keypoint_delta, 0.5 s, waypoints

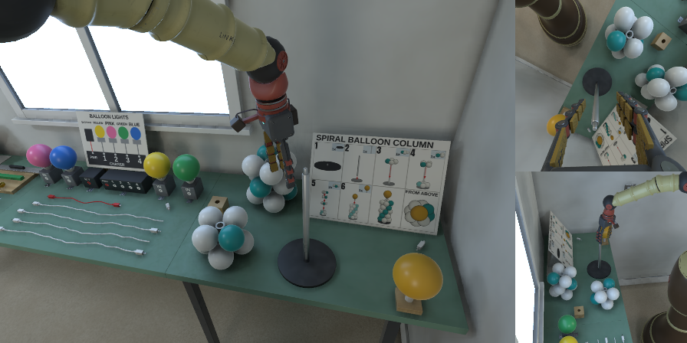R 17 460 600, 8 100 5, -31 -2 95, 65. Camera 822, -6 60 80, 99 10 0

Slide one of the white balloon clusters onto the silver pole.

R414556508571490520477500520
